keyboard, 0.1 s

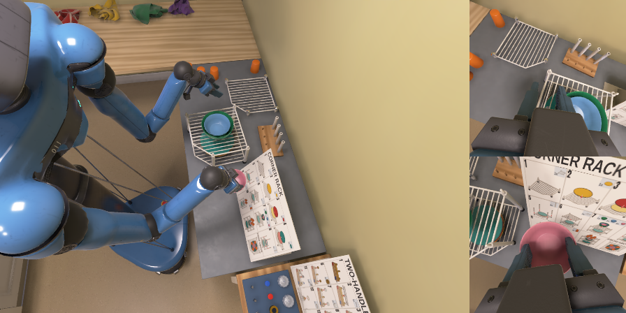R 63 928 345, 37 88 29, 62 0 -78, 63. L -16 891 767, 59 77 26, 41 0 -91, 34. Base. Camera 1997, 6 90 44, 100 -7 0

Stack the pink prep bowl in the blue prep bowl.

R> z8 B 0 1 0.0
